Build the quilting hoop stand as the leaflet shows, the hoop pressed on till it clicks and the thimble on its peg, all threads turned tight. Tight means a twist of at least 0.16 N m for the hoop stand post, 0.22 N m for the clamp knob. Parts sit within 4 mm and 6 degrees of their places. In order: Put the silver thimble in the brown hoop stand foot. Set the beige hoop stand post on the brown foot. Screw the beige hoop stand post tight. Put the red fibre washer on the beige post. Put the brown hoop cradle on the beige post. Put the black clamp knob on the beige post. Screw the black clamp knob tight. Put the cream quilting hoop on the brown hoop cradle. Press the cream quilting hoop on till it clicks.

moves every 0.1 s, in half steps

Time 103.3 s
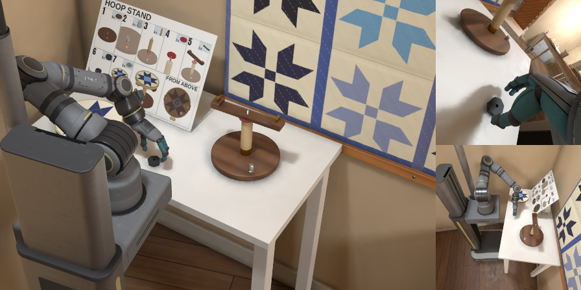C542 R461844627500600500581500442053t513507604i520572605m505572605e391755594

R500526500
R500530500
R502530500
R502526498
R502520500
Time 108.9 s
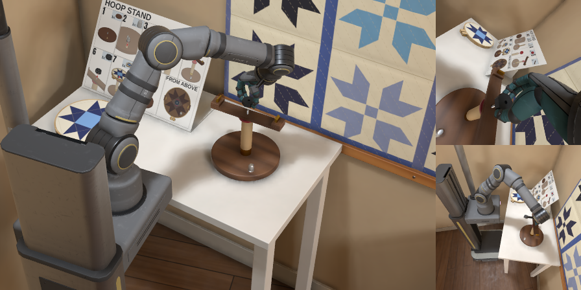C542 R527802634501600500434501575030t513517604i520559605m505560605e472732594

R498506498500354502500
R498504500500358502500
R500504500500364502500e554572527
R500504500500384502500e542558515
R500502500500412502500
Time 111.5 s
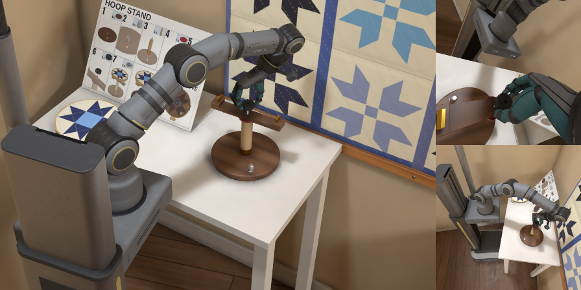C542 R526804634500600500402500480031t513516604i521559605m505560605e487749600

R500514500
R500514500
R500512500
R500512500
R500510500
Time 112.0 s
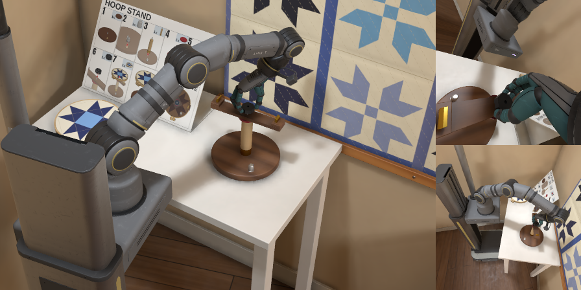C542 R527807634500600501402500480030t514516604i521559605m505560605e487749599

R500508500
hold
R500502500
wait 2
R500502500500508500500t501512498m500495499
R502502500500518500500t501515497i499494499m500494499
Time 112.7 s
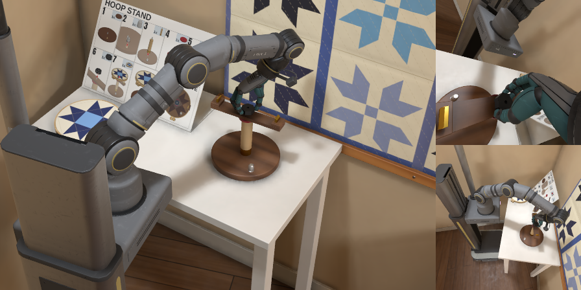C542 R527808634500600501402500481030t513516604i520559605m505559605e487749599

R502500500500542500500t501517496i499493498m500493498
R502500500500566500500t501518496i499492498
R502500500500600500500
R502502502500626500500t502514497i499494499
R500500502500644500500t502516497i498493499m500492498
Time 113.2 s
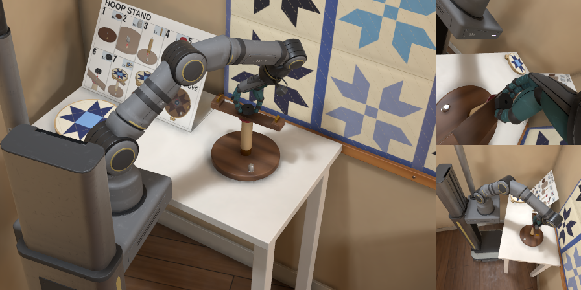C542 R527808634501600500405501532030t513517604i521559605m505560605e486743595

R500500502500652500500i498492499
R500500502500654500500
R502502502502656500500i499492498
R502502500502656500500
R502502500502656500500
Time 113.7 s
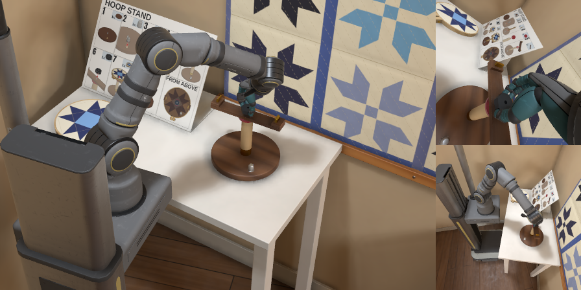C542 R526808634501600500474501597030t513516605i520558605m505559605e472728585

R502502500500656500500t502518496
R502502498500652500500
R502502498500634500500
R502502498500614500500
R502502500500594498500
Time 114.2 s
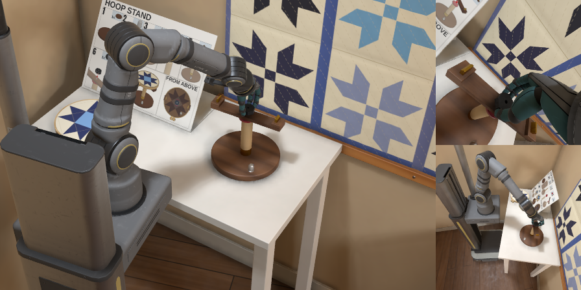C542 R526808634499600498559502581029t513518604i521559605m505560605e457721578

R502502502500584498500
R502502502500582498500e461500526
R502502502500582498500
R502502502500582498500
R504502503498592498500
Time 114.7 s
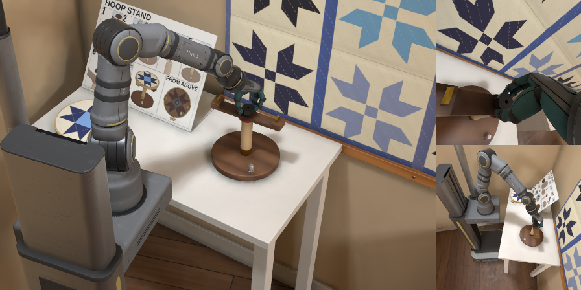C542 R526808634498600500592501540029t513518604i521559605m505560605e450721581

R504502501498612498500
R504500501496634497500
R504500501496648497500
R504500501496654497500
R502500500496656497500
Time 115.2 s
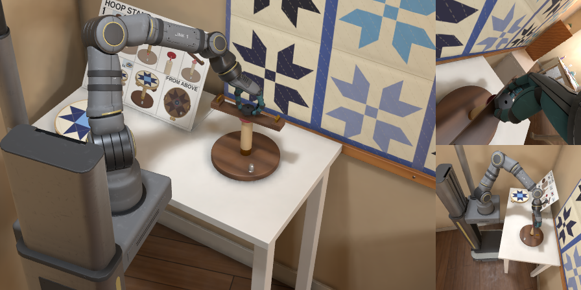C542 R527808634499600501590502457029t513517605i521559605m505559605e440730603

R502502500496656499500
R500502500496656501500
R500502500498656502500
R500504500497656504500
R500504500497656504500
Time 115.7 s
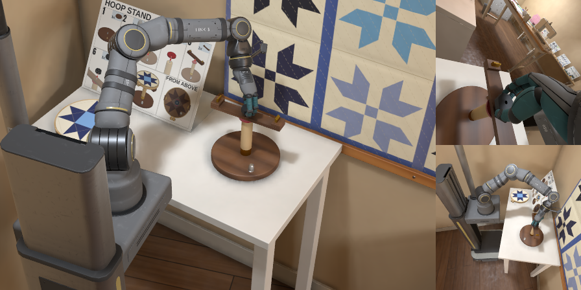C542 R527808634501600502512502401029t512517604i520559605m505560605e451749620

R500504500497656504500
R500504500497634504500
R500502500497592504500
R500502500499550504500
hold
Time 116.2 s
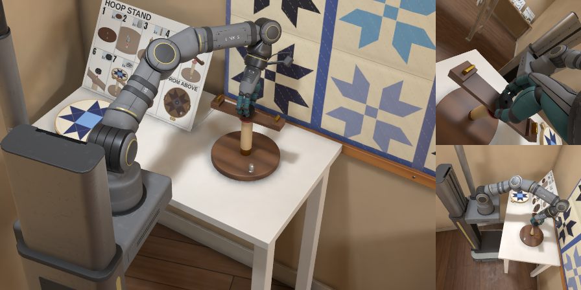C542 R527808634501600501446501416029t512518604i521559605m505560605e470759620

hold
R500502500500502502500
hold
Rt502509498i499496499m500495498
Rt500501500i500499500m500499500
R500502502498496502500t500499500i500501500m500501500
R500500502498490502500t500499500i500502500m500502500
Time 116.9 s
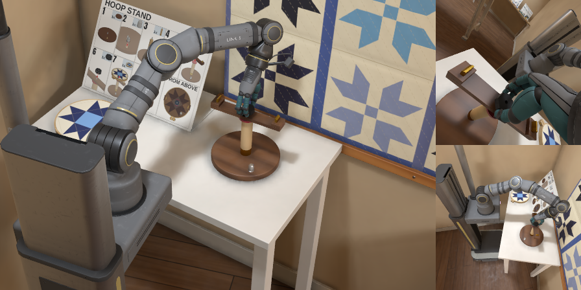C542 R527808634500600501445501417032t512516605i521560605m505561605e471759619

R500500502498474502500t500498500i500502500m500502500
R500498500498448500500t500498500i500503500m500503500
R500498500498418500500t500494500i500507500m500506500
R498496500498388500500t500496500i499506500m500505500
R498494500498366500500i499504500e388428494
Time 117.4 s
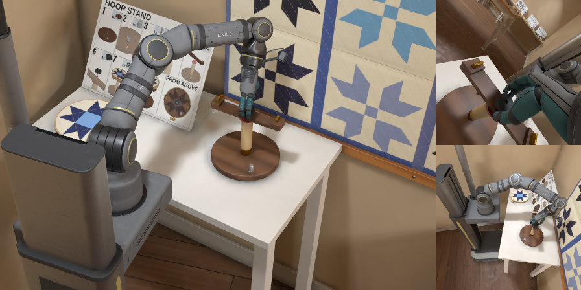C542 R527808634500600500475500403043t513511605i521567605m505567605e463756621

R498494500498352500500
R498494500498346500500
R498496502498344500500
R498498502498344500500
R498500502498344500500
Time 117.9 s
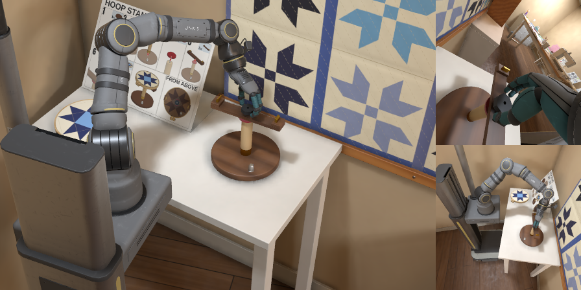C542 R527807634500600500564500424044t513511605i520568605m505568605e443739613

R498502502498344498500
R498502502500344498500
R496504501500352500500
R496504501502368500500
R498502502502386500500
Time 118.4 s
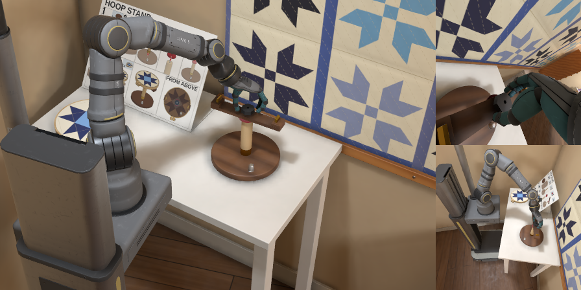C542 R526808634500600499600500509044t513511605i520568605m505568605e444723590

R500498502502400498500
R502494500502410498500
R502492498502416498500
R504492499502420498500
R504494499502416498500e536502475
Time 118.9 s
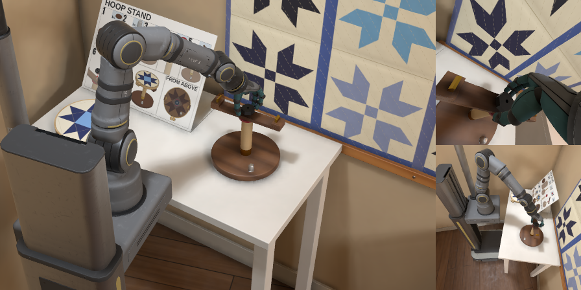C542 R526808634500600499577501564044t513511605i520568605m505568605e453720577

R504494503502398498500
R504496503504378499500
R503494505504360501500
R501496504506352501500
R502496502504346501500
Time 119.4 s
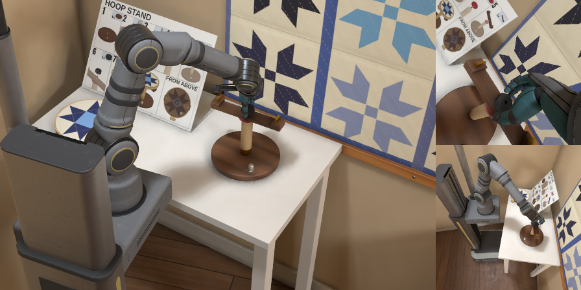C542 R526807634501600499513501599044t513511605i520568605m505568605e464723578

R502498500504344503500
R500500498502344502500
R501502496500344502500
R501504496500346502500
R501506496500346502500
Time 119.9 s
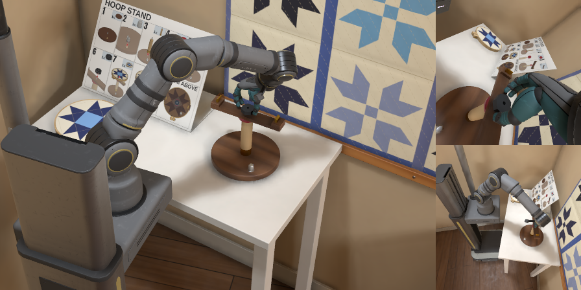C542 R526807634501600501424500565044t513511605i520568605m505568605e482735586

R503506496498346502500
R502504498498354502500
R502502498498390502500
hold
R500500500
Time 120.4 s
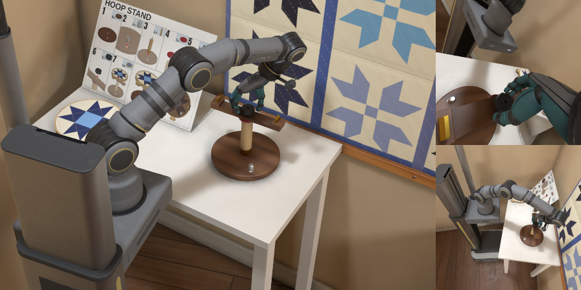C542 R527808634499600501401499487044t513511605i520568605m505568605e490749596

hold
hold
hold
Rt500504500i500497500m500497500
R498500502t500506500i500495500m500495500
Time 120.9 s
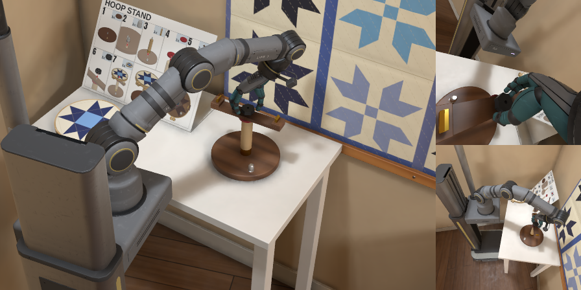C542 R527808634499600500401499483042t513512605i520567605m505567605e490750596

R498498502m500495500
R497498504t500505500i500495500m500495500
Rt500499500i500495500m500495500
R498498502500502500500t500499500i500495500m500495500
R498498502500508500500i500495500m500495500
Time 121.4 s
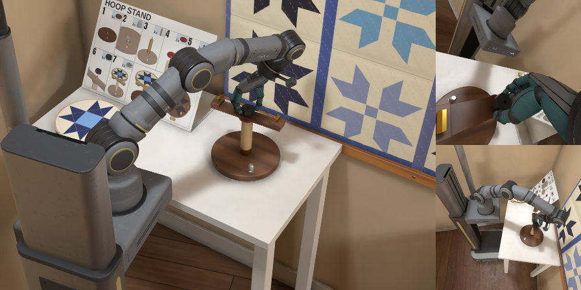C542 R526808634499600500401499484033t513513605i520560606m505559605e489750597

R498498500500516500500i500501500m500495500
R500500500500538500500t500504499i500498499m500499499
R502500500500564500500t500511498i499496499m500497498
R502500502500598500500t501514498i499493499m500496498
R502498502500624500500m500495498
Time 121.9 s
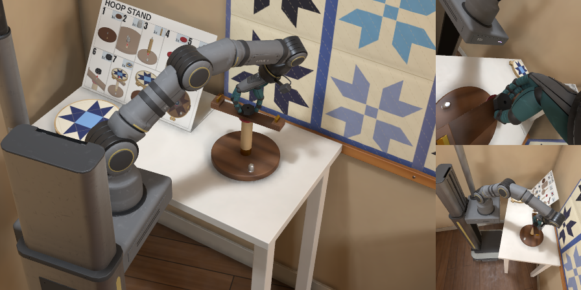C542 R526808634499600500402499517031t513515604i520559605m505558605e489746593

R502498502500642500500m500494498
R502498502500650500500
R502498500500654500500t501513498
R502498500502656500500t501514497i499493498
R502498498502656500500t502516497i499493498m500494498
